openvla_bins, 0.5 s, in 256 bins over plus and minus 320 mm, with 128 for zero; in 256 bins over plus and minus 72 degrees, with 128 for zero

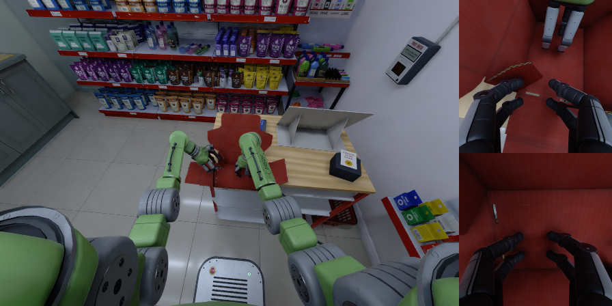R 87 108 871, 0 61 79, -100 -7 5, 37, tips 18 -27 147, 18 27 147, -18 27 147, -18 -27 147. L -71 62 865, 60 45 66, 9 78 -62, 39, tips 18 28 146, 18 -27 146, -18 -28 146, -18 27 147. Base. Head 5 52. Camera 1627, 0 -62 -78

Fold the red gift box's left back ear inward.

128 128 128 128 128 128 90 128 128 128 128 128 128 128 128 128 128 128 128 138 128 131 127 110 120 80 128 128 128 128 127 128 128 128 128 128 128 128 128 128 128 128 128
